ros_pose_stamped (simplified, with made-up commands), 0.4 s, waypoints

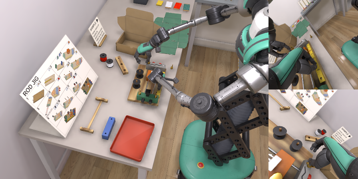R 570 -106 80, -1 -1 -100, 99 13 -1, 28, tips 13 25 124, 24 69 125, 7 69 125, -10 40 66, -21 39 59. L 434 44 45, 0 0 -100, 1 100 0, 0, tips 14 -40 124, 17 -51 125, 6 -44 68, -10 -41 61, -21 -40 55. Base. Camera 315 1057 1157, 17 -64 -75, -96 -27 1
right_pose: {position: {x: 0.5697, y: -0.1060, z: 0.0800}, orientation: {x: -0.658, y: -0.753, z: 0.007, w: 0.001}}
right_gripper: {position: 0.0283}
right_thumb: {thumb_x: 0.0126, thumb_y: 0.0252, thumb_z: 0.1240}
right_index: {index_x: 0.0240, index_y: 0.0685, index_z: 0.1251}
right_middle: {middle_x: 0.0065, middle_y: 0.0686, middle_z: 0.1254}
right_ring: {ring_x: -0.0099, ring_y: 0.0402, ring_z: 0.0661}
right_little: {little_x: -0.0213, little_y: 0.0395, little_z: 0.0591}
left_pose: {position: {x: 0.4343, y: 0.0439, z: 0.0449}, orientation: {x: 0.004, y: 1.000, z: 0.001, w: 0.002}}
left_gripper: {position: 0.0000}
left_thumb: {thumb_x: 0.0143, thumb_y: -0.0403, thumb_z: 0.1244}
left_index: {index_x: 0.0166, index_y: -0.0512, index_z: 0.1253}
left_middle: {middle_x: 0.0062, middle_y: -0.0438, middle_z: 0.0677}
left_ring: {ring_x: -0.0103, ring_y: -0.0410, ring_z: 0.0607}
left_little: {little_x: -0.0213, little_y: -0.0399, little_z: 0.0546}
base: {forward: 0.0000, left: 0.0000, turn_left: 0.000}

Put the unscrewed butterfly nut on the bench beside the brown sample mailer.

right_pose: {position: {x: 0.5458, y: -0.1145, z: 0.0799}, orientation: {x: -0.691, y: -0.723, z: 0.006, w: 0.001}}
right_gripper: {position: 0.0282}
right_thumb: {thumb_x: 0.0152, thumb_y: 0.0252, thumb_z: 0.1242}
right_index: {index_x: 0.0240, index_y: 0.0686, index_z: 0.1251}
right_middle: {middle_x: 0.0065, middle_y: 0.0686, middle_z: 0.1257}
right_ring: {ring_x: -0.0099, ring_y: 0.0402, ring_z: 0.0659}
right_little: {little_x: -0.0211, little_y: 0.0394, little_z: 0.0592}
left_pose: {position: {x: 0.4333, y: 0.0441, z: 0.0386}, orientation: {x: 0.005, y: 1.000, z: 0.000, w: 0.001}}
left_gripper: {position: 0.0001}
left_thumb: {thumb_x: 0.0150, thumb_y: -0.0442, thumb_z: 0.1230}
left_index: {index_x: 0.0177, index_y: -0.0471, index_z: 0.1244}
left_middle: {middle_x: 0.0062, middle_y: -0.0438, middle_z: 0.0676}
left_ring: {ring_x: -0.0105, ring_y: -0.0411, ring_z: 0.0609}
left_little: {little_x: -0.0207, little_y: -0.0397, little_z: 0.0554}
base: {forward: 0.0001, left: 0.0000, turn_left: 0.000}
